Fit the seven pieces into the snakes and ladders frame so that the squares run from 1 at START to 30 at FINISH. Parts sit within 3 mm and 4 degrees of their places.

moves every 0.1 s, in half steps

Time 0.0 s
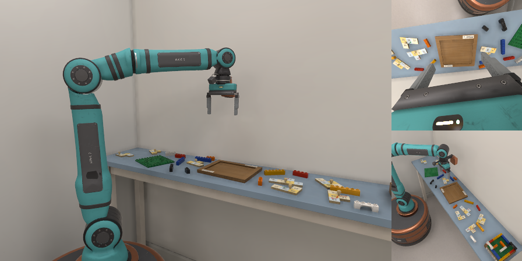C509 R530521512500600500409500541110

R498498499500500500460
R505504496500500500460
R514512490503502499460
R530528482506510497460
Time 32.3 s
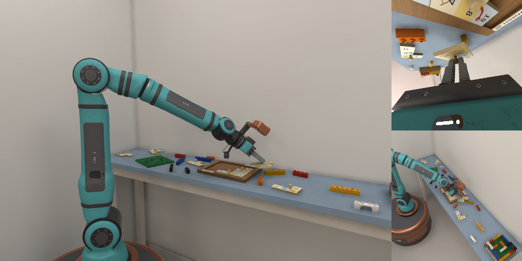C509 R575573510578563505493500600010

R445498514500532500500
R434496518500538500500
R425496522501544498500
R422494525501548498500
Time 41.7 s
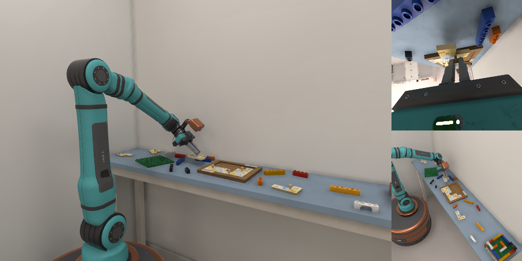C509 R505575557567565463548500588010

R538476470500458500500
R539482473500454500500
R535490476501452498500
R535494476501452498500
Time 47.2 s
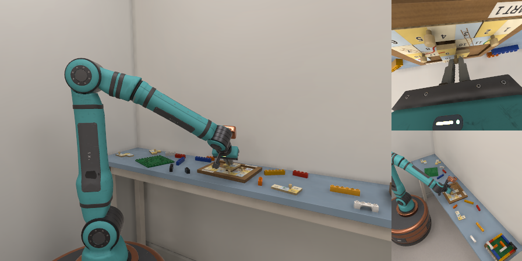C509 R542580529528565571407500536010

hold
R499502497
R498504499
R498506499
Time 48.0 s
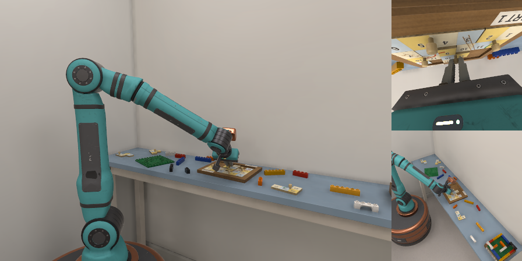C509 R542583529528564571407500536010

R496504498
hold
hold
hold
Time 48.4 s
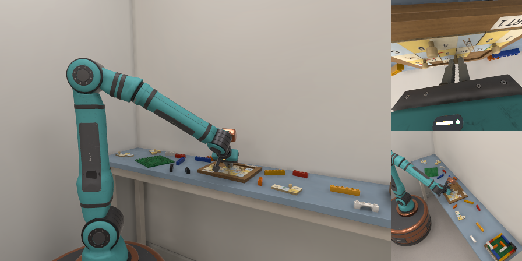C509 R542584529528564571407500536010

R498498499500500500520
hold
hold
hold
R497492496
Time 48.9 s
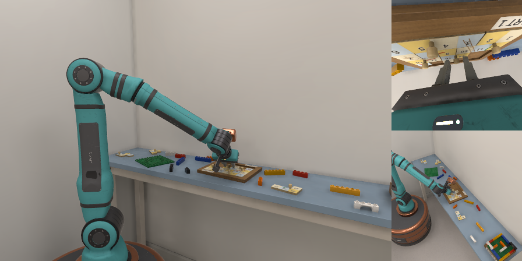C509 R542584529528564571407500536030

R496480491
R484464487
R466446487
R437442499
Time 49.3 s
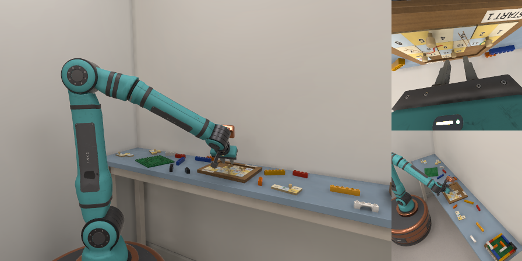C509 R539578527528564571407500536030

R409450518500498500500
R386470537
R377484549500496500500
R375494554
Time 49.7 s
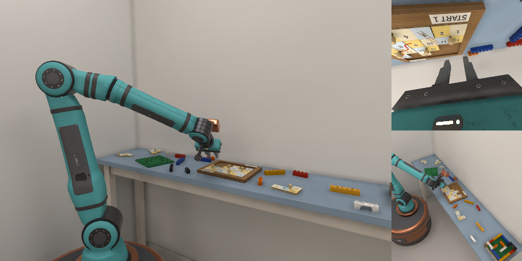C509 R520573533527565571406500535030

R378496556500496500500
R378498556
R379498554502496501500
R377498553502496501500
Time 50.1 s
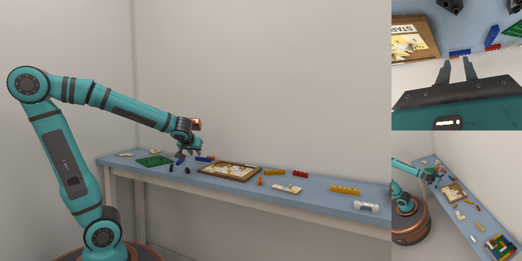C509 R498573543526565572406500533030

R376498555
R379498554500496500500
R383498552500496500500
R391496549
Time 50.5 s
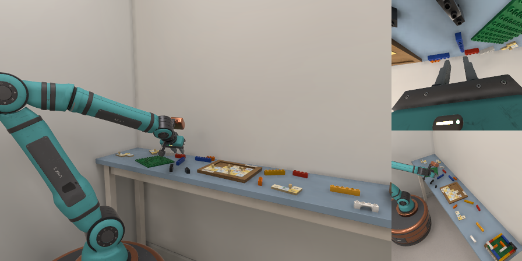C509 R477573553525565572405501532030

R396498547502496501500
R401496547502496501500
R404496545502496501500
R405498543500496500500
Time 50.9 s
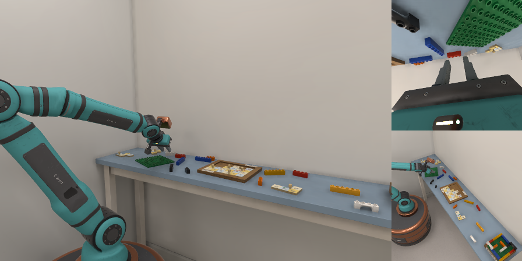C509 R460573561523565573405501530030

R408498542
R410498543502496501500
R410498543502496501500
R410498543
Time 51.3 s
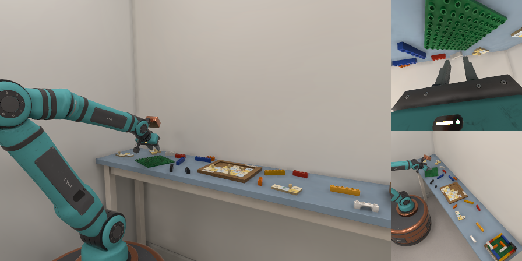C509 R444573568523564573404501529030

R410498543500496500500
R410498543
R409498545499496502500
R403498547
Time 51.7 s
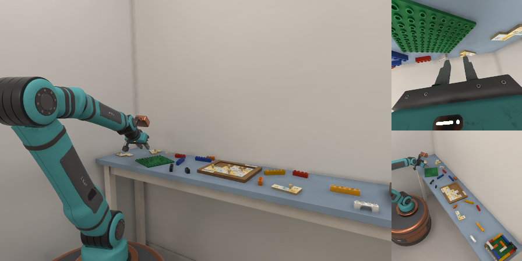C509 R429572575521565573404501527030

R400498549501496503500
R392500552502496501500
R388500554500496500500
R382500558500496500500
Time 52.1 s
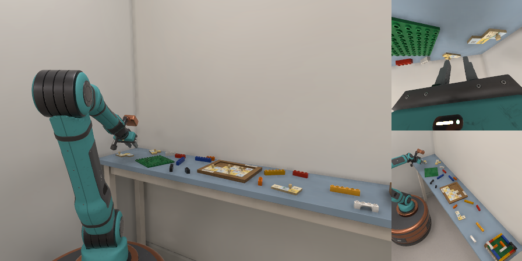C509 R410572583520564574403501526030

R379500559
R381506560500496500500
R385510560
R410520555
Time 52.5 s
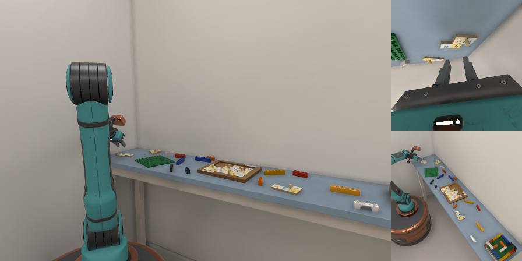C509 R390574593519564574403501524030

R439524543
R472522524
hold
hold
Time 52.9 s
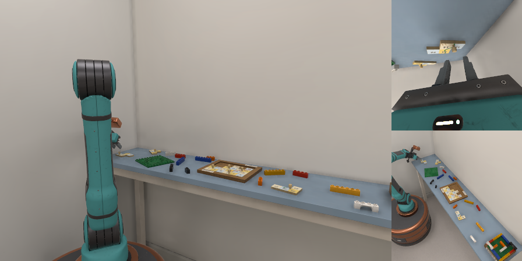C509 R384577598519564574403501524030

hold
hold
R500498500
R503498499
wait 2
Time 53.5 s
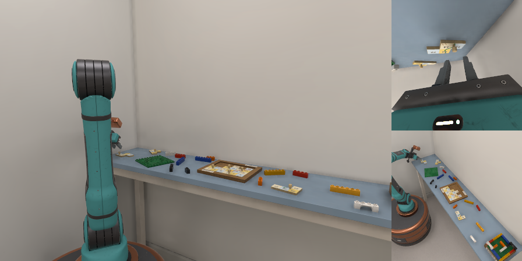C509 R385577598519564574403501524030

hold
R501508503
R503518508
R504534513499498502500
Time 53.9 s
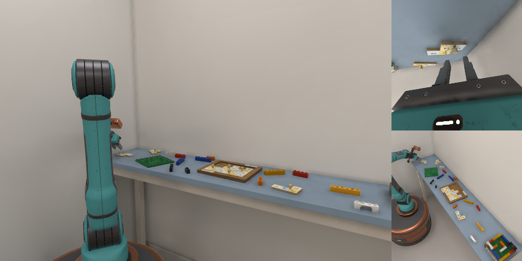C509 R385579599519564574403501524030

R505540516
R506538514
R503526511
R502512505
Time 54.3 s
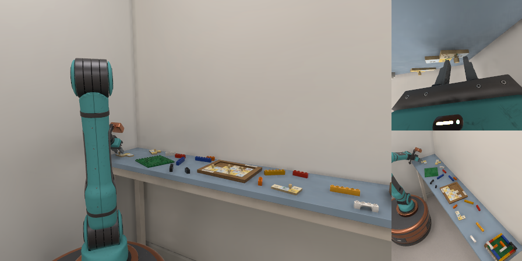C509 R386586601517565574403500523030

hold
hold
R499498497500500500470
hold
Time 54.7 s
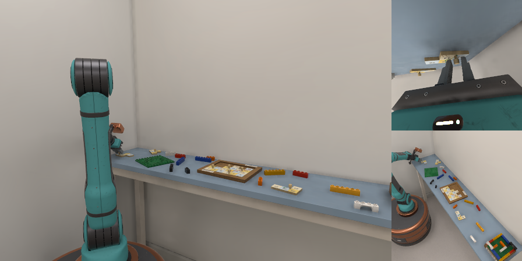C509 R386586601517565574403500523012

hold
hold
R501496498
R501492498
R501486498
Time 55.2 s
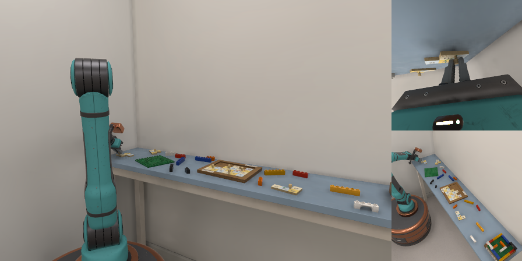C509 R386585601517565574403500523010

R498476499
R498468499
R498468499
R501476498
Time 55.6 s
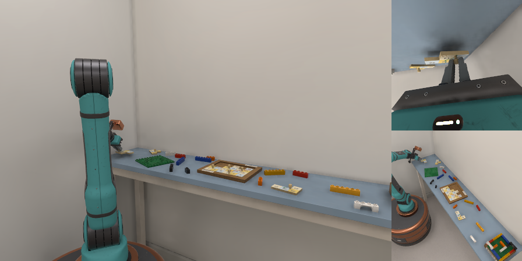C509 R386581602517565574403500523010

R501486498
hold
hold
hold
R505482496
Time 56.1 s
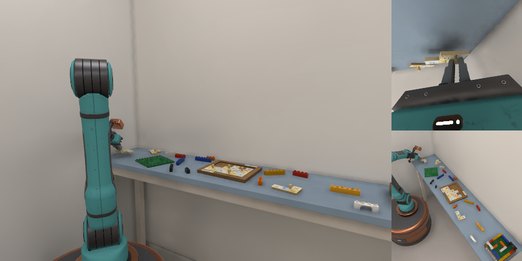C509 R386580602517565574403500523010

R516468490
R546458477
R579462462
R606474449
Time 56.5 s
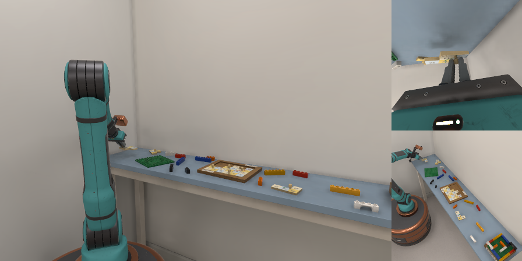C509 R395574598517565574403500523010

R617484444501498498500
R619494445501496498500
R615498447
R605498451
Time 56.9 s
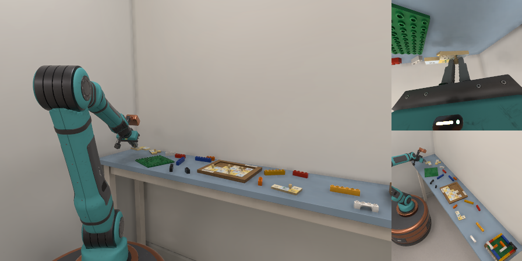C509 R415573588515565575402500520010

R596498455500498500500
R587498459
R583498462
R583498462499498497500
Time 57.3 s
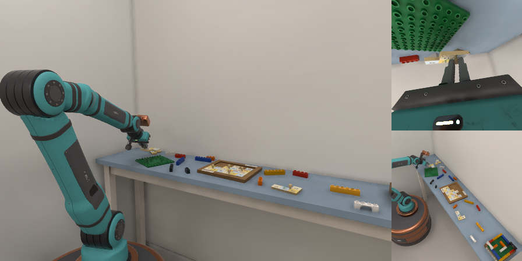C509 R430573582514565575402499519010

R583498462
R588498460
R589500459500498500500
R594500459
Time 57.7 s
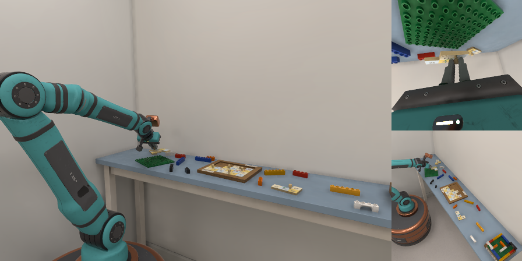C509 R446572575513565575402499518010

R594500459500498500500
R596500458498498499500
R598500454498496499500
R601500453
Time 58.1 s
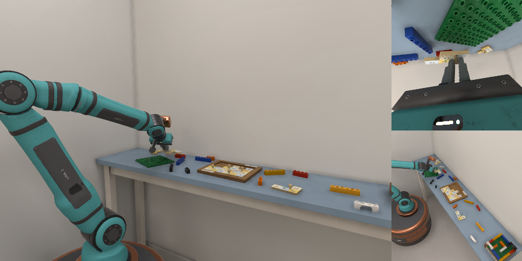C509 R462572567512564576401499516010

R606502452
R612502450498498499500
R618500447498496499500
R621500446
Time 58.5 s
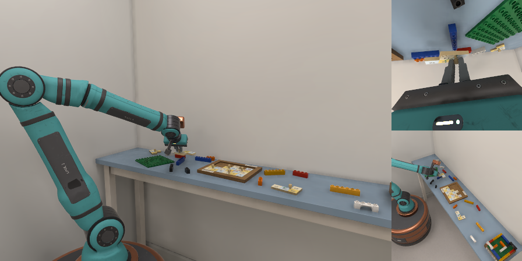C509 R482572559510564576401500514010

R624502445498496499500
R622502444
R623502442498496499500
R623500442
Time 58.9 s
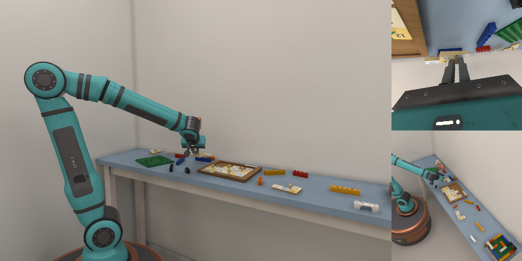C509 R504572549509564576401500512010

R622504444499496502500
R618508447
R600516455
R578524464
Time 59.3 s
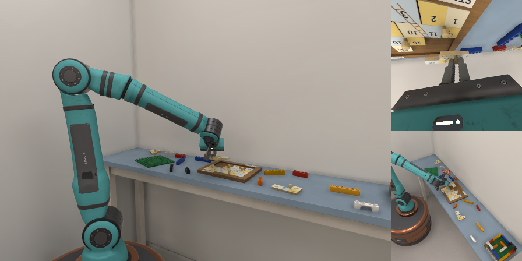C509 R523574540507565576401499510010

R546530477
R522530489
R506524497
R498518499
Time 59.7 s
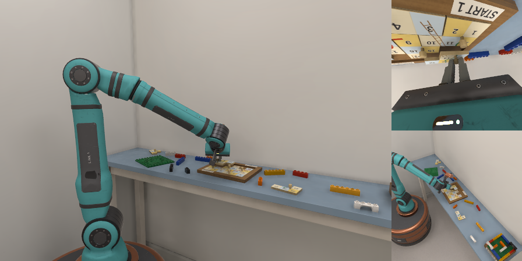C509 R528579538508565576401499510010

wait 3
R498498499
hold
hold
R496498500
hold
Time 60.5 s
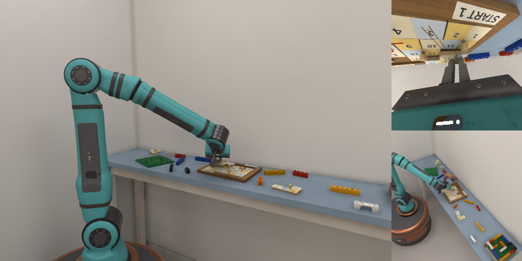C509 R528581538507565576401499510010

hold
hold
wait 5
R496500498
hold
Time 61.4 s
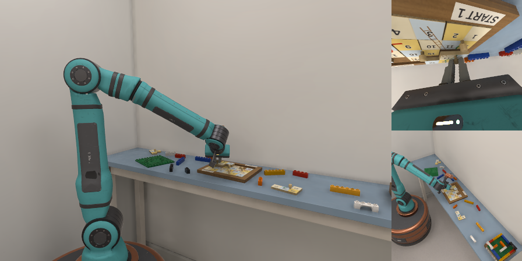C509 R528581538507565576401499510010

R498504499
R498506499
R498508499
R496508498
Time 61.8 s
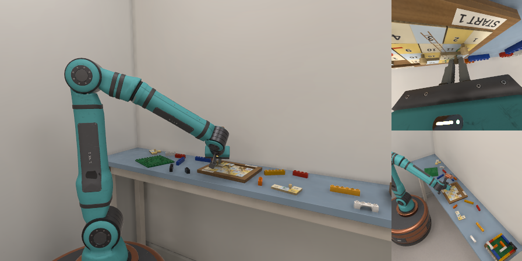C509 R528582538507565576401499510010

R496508495
R497506496
R497504496
R498500499
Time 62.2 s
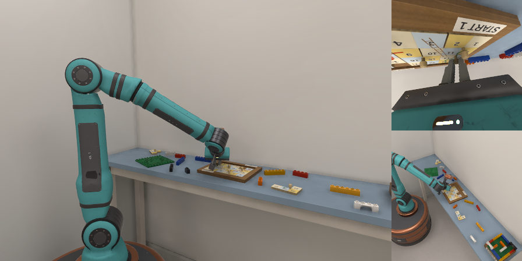C509 R528584538508565576401500510010

hold
hold
R498498499500500500520
hold
hold
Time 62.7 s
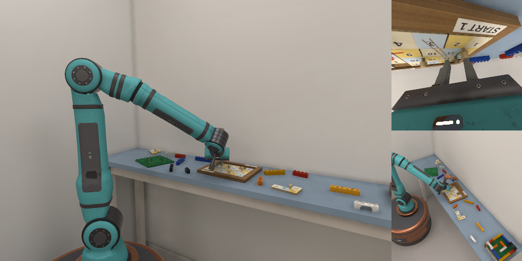C509 R528584538508565576401500510030

hold
R497492496
R497482492
R489464492
R476444494
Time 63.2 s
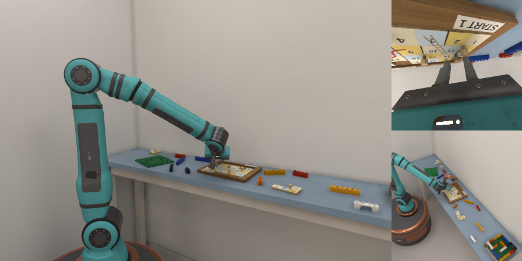C509 R527582537508565576401500510030

R451440513500496500500
R427452541500494500500
R408472569500490500500
R400486583500486500500
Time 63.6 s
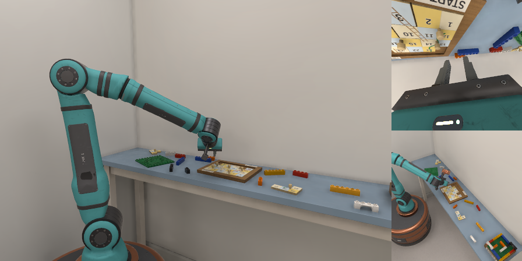C509 R517573543506565576400500508030

R400494588500482500500
R400496588500482500500
R400498588502482501500
R398498587503482499500
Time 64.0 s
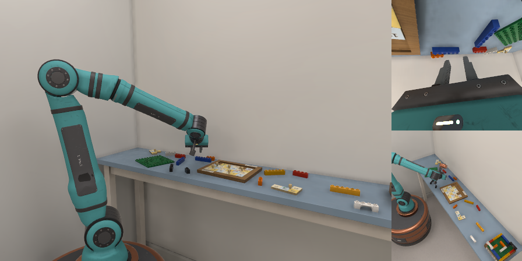C509 R499573558498565576400500498030

R400498588503482499500
R400498588502482501500
R400498588502482501500
R400498588502482501500
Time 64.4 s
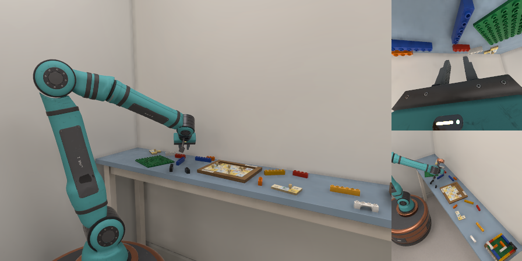C509 R482573573490565575401500487030

R400498588502482501500
R400496588502482501500
R400498588502482501500
R400498588502482501500
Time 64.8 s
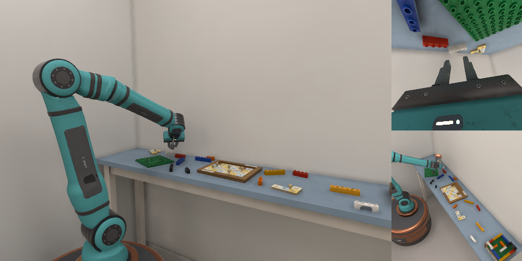C509 R465573589482565574403500477030

R400498588502482501500
R402498589502482501500
R405502588502482501500
R408510585502484501500
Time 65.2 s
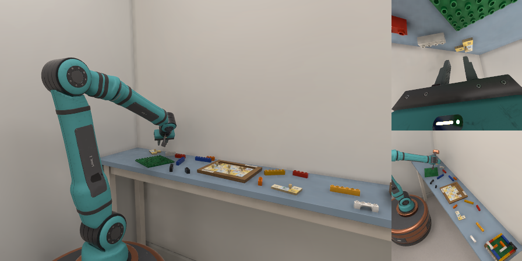C509 R447573604475565572406500467030

R424518573
R444522554502494501500
R470518532
R488510514
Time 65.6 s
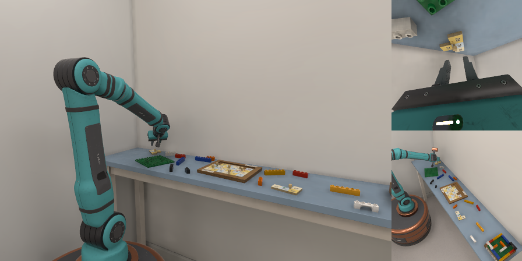C509 R436577615471565571407500462030

hold
hold
hold
hold
R498508504
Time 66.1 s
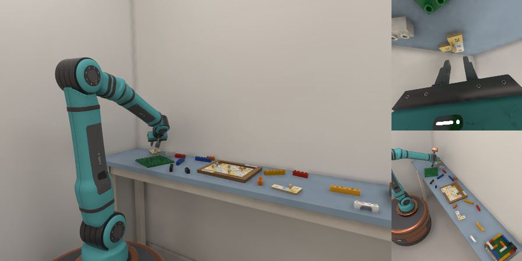C509 R436577616471564571408500462030

R498518508
R495534513
R496540516
R494538515
